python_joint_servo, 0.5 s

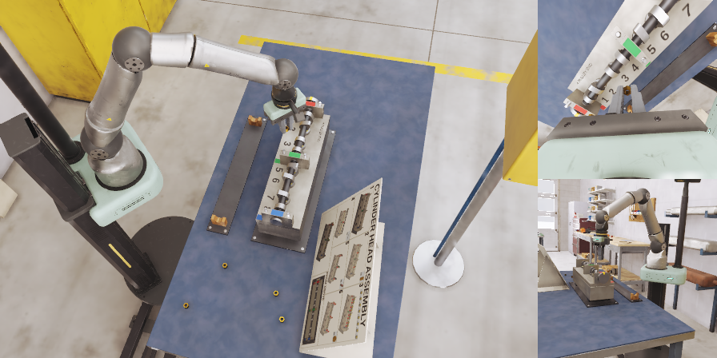R joints 32 26 4 94 -2 61 -114, 504 -256 214, -1 0 -100, -100 5 1, 12. Torso joints 574. Base. Camera 64 -971 1347, 23 46 -86, 83 -55 -7
arm.servo_j([0.560, 0.453, 0.075, 1.640, -0.042, 1.057, -1.994])
arm.gripper.move(0.012)
torso.move(0.574)
base.move(0.000, 0.000, 0.000)

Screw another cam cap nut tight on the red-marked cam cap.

arm.servo_j([0.518, 0.683, 0.251, 1.224, -0.171, 1.255, -2.550])
arm.gripper.move(0.000)
